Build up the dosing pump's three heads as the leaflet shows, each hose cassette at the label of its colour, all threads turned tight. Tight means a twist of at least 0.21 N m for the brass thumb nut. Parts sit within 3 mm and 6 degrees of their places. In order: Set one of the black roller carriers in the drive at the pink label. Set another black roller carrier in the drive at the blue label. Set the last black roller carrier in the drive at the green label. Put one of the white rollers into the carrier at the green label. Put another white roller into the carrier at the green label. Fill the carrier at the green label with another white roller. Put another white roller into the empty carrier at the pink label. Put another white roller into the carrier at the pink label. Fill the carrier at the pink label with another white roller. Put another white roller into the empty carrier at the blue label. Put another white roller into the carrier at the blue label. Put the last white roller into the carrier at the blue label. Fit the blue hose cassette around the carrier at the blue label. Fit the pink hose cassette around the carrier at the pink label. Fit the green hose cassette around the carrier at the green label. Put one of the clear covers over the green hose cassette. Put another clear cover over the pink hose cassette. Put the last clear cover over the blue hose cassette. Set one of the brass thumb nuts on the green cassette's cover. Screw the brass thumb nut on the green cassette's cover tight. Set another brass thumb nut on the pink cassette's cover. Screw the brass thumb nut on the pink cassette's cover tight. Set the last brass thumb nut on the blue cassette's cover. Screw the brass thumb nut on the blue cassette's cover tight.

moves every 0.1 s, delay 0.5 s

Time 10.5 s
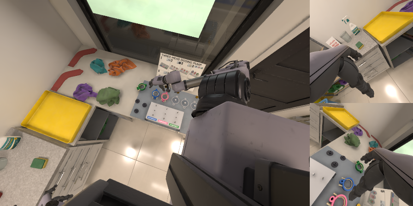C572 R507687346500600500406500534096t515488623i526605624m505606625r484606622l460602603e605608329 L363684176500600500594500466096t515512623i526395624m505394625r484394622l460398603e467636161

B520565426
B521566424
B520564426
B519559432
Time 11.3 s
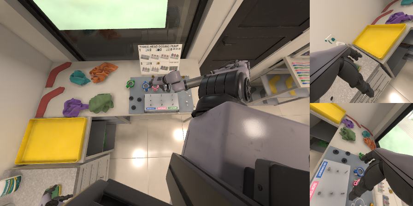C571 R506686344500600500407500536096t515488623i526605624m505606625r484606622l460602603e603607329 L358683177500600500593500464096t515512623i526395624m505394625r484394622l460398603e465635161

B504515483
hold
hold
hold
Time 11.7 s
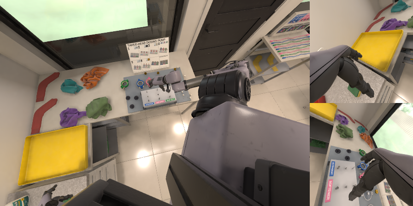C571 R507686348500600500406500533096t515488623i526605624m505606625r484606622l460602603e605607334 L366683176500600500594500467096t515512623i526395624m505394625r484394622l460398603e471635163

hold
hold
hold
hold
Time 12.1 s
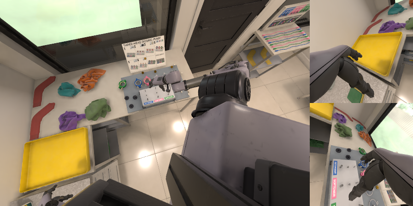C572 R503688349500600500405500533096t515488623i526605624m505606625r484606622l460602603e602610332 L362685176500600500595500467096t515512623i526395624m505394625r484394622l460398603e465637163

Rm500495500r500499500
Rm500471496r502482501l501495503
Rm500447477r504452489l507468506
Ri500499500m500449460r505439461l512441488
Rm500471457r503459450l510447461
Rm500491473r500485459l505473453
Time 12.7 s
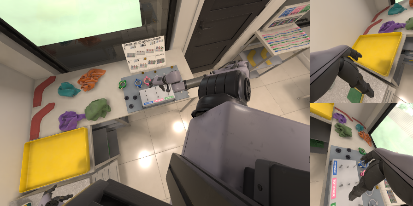C572 R503688349500600500405500533096t515488623i526605624m505606625r484606622l460602603e602610332 L362685176500600500595500467096t515512623i526395624m505394625r484394622l460398603e465637163

Ri500501500m500499490r500498485
Rm500500497r500500494l500500492
R499500500t500501500i499494501l500500497 L502501501
R489501501t500504501i499490501 L514506507499503500500
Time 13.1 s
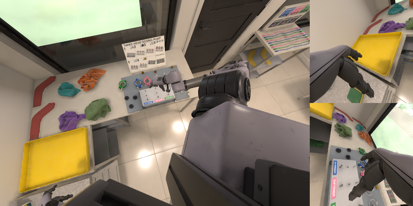C572 R503688349500600500405500533073t515488623i526604625m505548593r489545595l471551600e602610332 L362685176500600500595500467096t515512623i526395624m505394625r484394622l460398603e465637163

R476502501t500507501i499489500r500500499 L530513514499506499500
R462503501t500510501i499491500 L545518518499508499500
R453503500t500511500i499491500 L553518520499509499500
R449503500t500511500i499490500 L559516521499510499500
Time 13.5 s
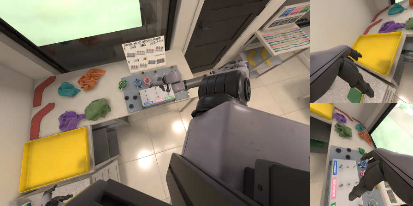C572 R503688349500600500405500533072t515488623i526605625m505544575r489540568l473537562e602610332 L362685177500600500595500467096t515512623i526395624m505394625r484394622l460398603e465637163

R447503500t500510500i499489500 L566513521499510499500
R448504501t500510500i499489500 L572508518500509499500
R449503500t500511500i499490500 L574503516501509499500
R449503500t500511500 L574496512501508499500
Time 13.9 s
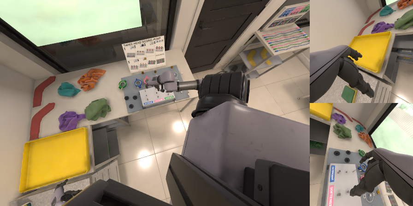C572 R492689349500600500406500533055t515498624i524591626m505544575r489540566l473537560e595622325 L376691182500600498591499459096t515512623i526395624m505394625r484394622l460398603e475642163

R449503501t500509500i500495500 L573490509501507499500
R448504501t500508500i500496500 L571484505502506499500
R448504501t500503500i499492499m500500499r500500499 L566480503502505499500
R450503500t500499500i500499500r500501500 L559476499501503499500
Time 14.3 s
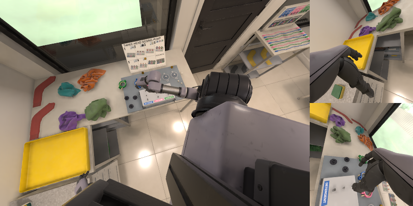C572 R470691350500600500405500533035t515511624i523577626m505544575r489540566l473537560e571642313 L404695190500600497585498448096t515512623i526395624m505394625r484394622l460398603e498649162

R452503501t500501500i500501500r500500501 L553474498501502500500
R460503501t500506499i500496499r500499500 L546474496501502500500
R472502500t501516497i499486496m500500497r500500497l500500498 L536477495
R486501501t500501500i500502500m500500501r500500499l500501500 L522485497
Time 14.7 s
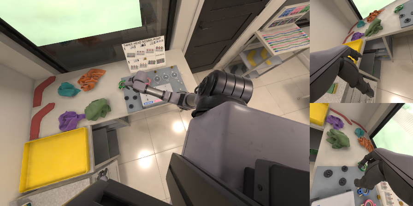C572 R448693350500600500405500533020t515522624i522569625m505544575r489540566l473537560e546648306 L433690194500600499580499440096t515512623i526395624m505394625r484394622l460398603e526647160

R495500500i501507502r500500501
R500500500500501500500l500500501
R500500500
hold
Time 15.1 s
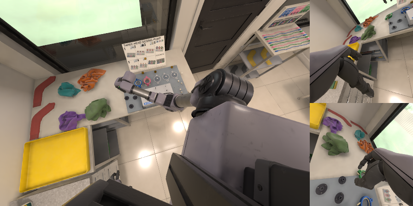C572 R430694350500600500405500533014t515526624i522565625m505544574r489540566l473537560e524646303 L454679193499600499578500437096t515512623i526395624m505394625r484394622l460398603e549639160

Rt500499500
hold
R501502500 L500502499
R501507500e501507500 L500507500e500506497
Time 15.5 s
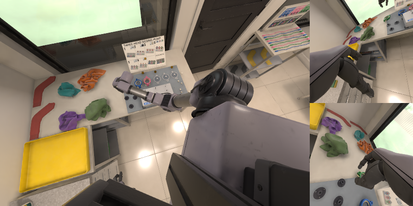C572 R427694350500600500406500533016t515525624i522568626m505544575r489540566l473538560e520645303 L458676192500600500578500437096t515512623i526395624m505394625r484394622l460398603e554636160

R500515500e501516500 L500515500e500515499
R500523500e500522500 L500522500e500521500
R500528500e500523500 L500528500e501522499
R500525500e500522500 L500525500e501521499
R500522500e500522500 L501522500e500521500
R499521500e500522500 L500521500e500522500
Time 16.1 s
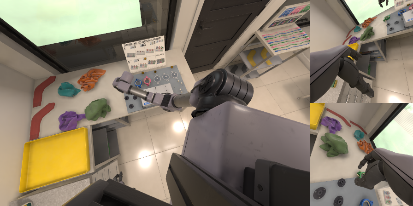C572 R427695350500600500406500533017t515524624i522568626m505544575r489540566l473537560e520646303 L458678192500600500578500437096t515512623i526395624m505394625r484394622l460398603e554636159

R500521500e500522500 L500521500e500521500
R500520500e500522500 L500521500e500522499
R500516500e501522501 L500516500e499522499
R500508500e501515501 L500508500e499515499
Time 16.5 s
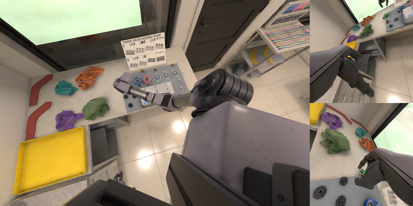C572 R427696345500600500406500533017t515524624i522568626m505544575r489540566l473537560e520646298 L458679188500600500578500437096t515512623i526395624m505394625r484394622l460398603e555636155

hold
hold
hold
hold
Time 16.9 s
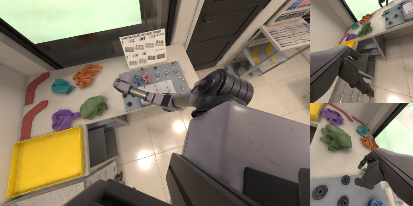C572 R431697345500600500406500533017t515524624i522568626m505544575r489540566l473537560e523647297 L461680187500600500578500437096t515512623i526395624m505394625r484394622l460398603e557637154

R499516502
R497532503
R496546503
R495550503
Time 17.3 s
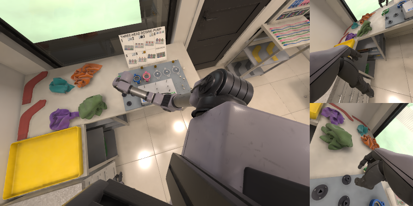C572 R425695345500600500406500533017t515524624i522568626m505544575r489540566l473537560e518647298 L456678187500600500578500437096t515512623i526395624m505394625r484394622l460398603e552637154

R496546503
R497532502501500501500
R499518501
hold
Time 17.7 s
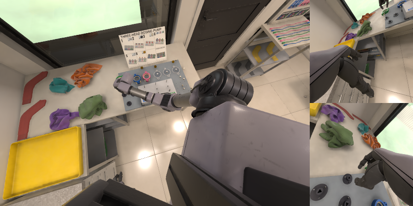C572 R425702346501600500406501533017t515524624i522568626m505544575r489540566l473537560e517647298 L456678187500600500578500437096t515512623i526395624m505394625r484394622l460398603e552638155

hold
hold
hold
R500506500
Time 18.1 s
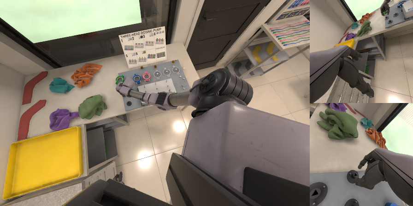C572 R423720347500600500406500533017t515524624i522568626m505544575r489540566l473537560e510644299 L456678187500600500578500437096t515512623i526395624m505394625r484394622l460398603e552638155

R500510499t500501500i500498500
R499511499t500504500i500495500
R500508500i500495500
R500504501t500504500i500494500
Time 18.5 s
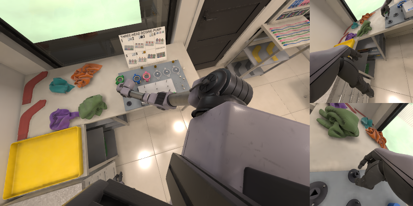C572 R423721347500600500406500533017t515524624i522568626m505544575r489540566l473537560e509643299 L456678187500600500578500437096t515512623i526395624m505394625r484394622l460398603e552638155

Rt500504500i500494500
Ri500494500
Rt500504500i500494499
Rt500502500i500496499m500500499
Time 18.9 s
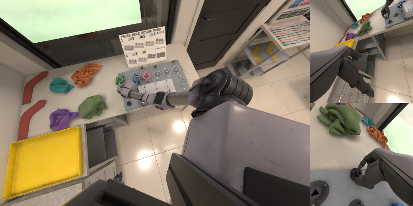C572 R423725347500600500406500533013t515526624i522565626m505544575r489540566l473537560e507642299 L456678187500600500578500437096t515512623i526395624m505394625r484394622l460398603e552638155

Rt501507498i500493497m500500497r500501498l500500498
Rt501510497i499491496r500500497
Rm500500497r500500497l500500497
Rt502511497i499490497m500500497r500500497
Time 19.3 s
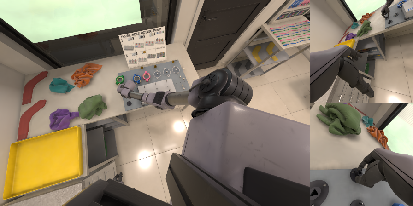C572 R423726347500600500406500533007t515530624i521559626m505544575r489540566l473537560e507642300 L456678187500600500578500437096t515512623i526395624m505394625r484394622l460398603e552638155

Rm500500497r500500497l500500498
R500498500m500500497r500500497l500500498
R502486500
R507473501m500500497r500501497l500500498
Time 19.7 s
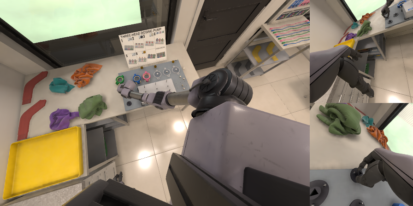C572 R423726347500600500406500533005t514531624i521558625m505544572r489540564l473537558e507642300 L456678187500600500578500437096t515512623i526395624m505394625r484394622l460398603e552638155

R520465502
R532466503499497500500m500500497r500501498l500501498
R537474503499486499500
R536481504500474499500m500501498r500501499l500501498
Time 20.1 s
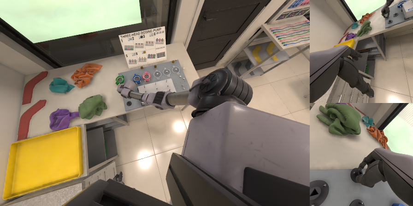C572 R423725347500600500406500533005t514531624i521558626m505544568r489540560l473537555e507642300 L456678187500600500578500437096t515512623i526395624m505394625r484394622l460398603e552638155

R540485505500467500500
R548486505499465500500
R554486505499466500500t503510497m500500499r500501499l500501499
R555486505499468500500
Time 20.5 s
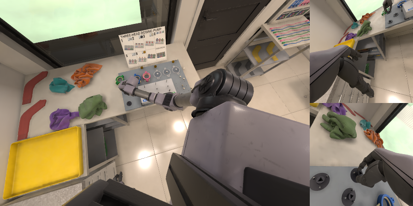C572 R433711348500600500405500530005t514531624i521558626m505544565r488541557l473538553e521647299 L456678187500600500578500437096t515512623i526395624m505394625r484394622l460398603e552638155

R554488505498470500500
R554488506498470500500
R555489507499468500500
R552490506499466500500
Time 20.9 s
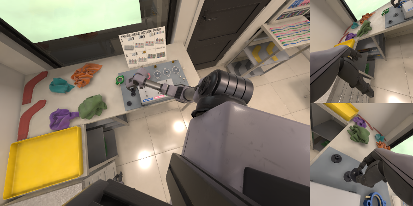C572 R450705349500600501401500485005t514531624i521558626m505545563r488542557l473539551e540647311 L456678187500600500578500437096t515512623i526395624m505394625r484394622l460398603e551638154

R543494505499466500500
R535498505499468499500
R536504504499478499500
R538511504499490500500
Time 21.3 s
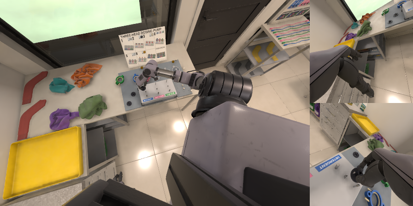C572 R473700351500600501417500444005t514531624i521558626m505545562r488543556l472540551e560636328 L456678187500600500578500437096t515512623i526395624m505394625r484394622l460398603e551638154

R530518504
R517521503
R504515500
hold
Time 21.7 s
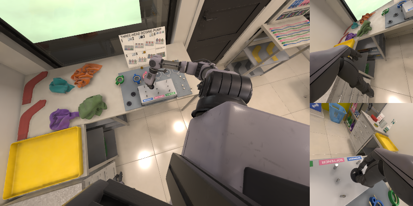C572 R490698353500600501450500413005t514531624i521558626m505545562r488543556l472540551e567625338 L456678187500600500578500437096t515512623i526395624m505394625r484394622l460398603e552638154

hold
hold
hold
R500500500500502500500t504509498i499489496l500501500
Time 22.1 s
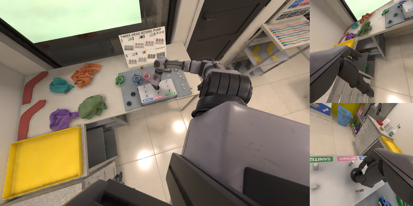C572 R501705354500600500454500411005t514531624i521558626m505545562r488543556l472540551e571622339 L456678187500600500578500437096t515512623i526395624m505394625r484394622l460398603e552638155

R500501501499503500500
R501501501499504500500
R500501500499504500500
R500501500499504501500
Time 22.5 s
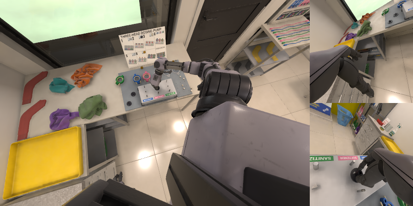C572 R501705354500600500454500411005t514531624i521558626m505545562r488543556l472540551e571623338 L456678187500600500578500437096t515512623i526395624m505394625r484394622l460398603e552638155

R500501500499503501500
R500501501499503500500t501511497
R500501500499504500500
R500501500499504501500
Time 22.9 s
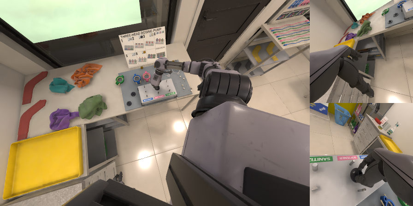C572 R501706354500600499450499413006t516531624i521558626m505545562r488543556l472540551e571623338 L456678187500600500578500437096t515512623i526395624m505394625r484394622l460398603e552638155

R500502500499503501500
R500507501
R500511500500501500500
R500512499
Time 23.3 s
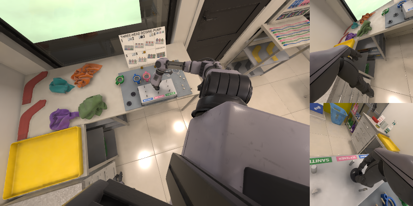C572 R501706354499600497446497416006t515531624i521558626m505545562r488543556l472540551e572622339 L456678187500600500578500437096t515512623i526395624m505394625r484394622l460398603e552638155

R500509500
R500505500
hold
hold
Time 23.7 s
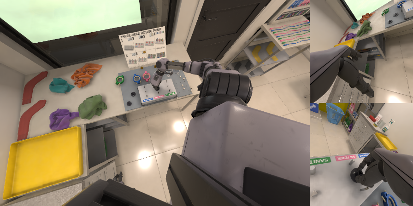C572 R501708354498600496443496418005t515531624i521558626m505545562r488543556l472540551e572623338 L456678187500600500578500437096t515512623i526395624m505394625r484394622l460398603e552638155

Rt502507498i499492497
Rt501502499i500497499
Rt500499500i500501500
hold
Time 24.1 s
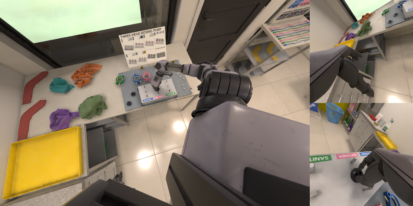C572 R501711354498600497443496418005t515531624i521558626m505545562r488543556l472540551e570626336 L456678187500600500578500437096t515512623i526395624m505394625r484394622l460398603e552638155

Rt500499500i500501500
Ri500501500
Rt500497500i500503500
R500500501t501495500i501507499m500499503r500499503l500499502
Ri501506500m500498507r500499505l501498505
Rt500496500m500499509r500499505l501497505
Rr500499505l500498505
Rt500501501m500500504r500499505l500500504
Rm500500503r500499504l500500503
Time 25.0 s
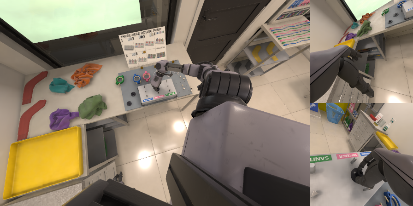C572 R501711354498600497443496418010t514528624i522562626m505545563r488543556l472540551e570626336 L456678187500600500578500437096t515512623i526395624m505394625r484394622l460398603e552638155

Rt500503500
R500498499
R498488498t500501500
R493478497t500499500i500501500
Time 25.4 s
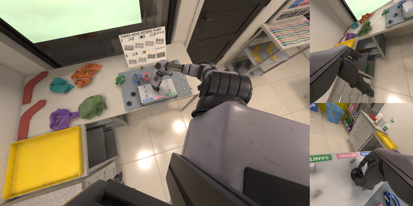C572 R501711354498600497443496418017t515524624i522567626m505543572r489541563l473537557e570626336 L456678187500600500578500437096t515512623i526395624m505394625r484394622l460398603e552638155

R478479491500501500500t500498500i500502500
R462486483500503500500
R451497477500507500500
R449504477501509499500
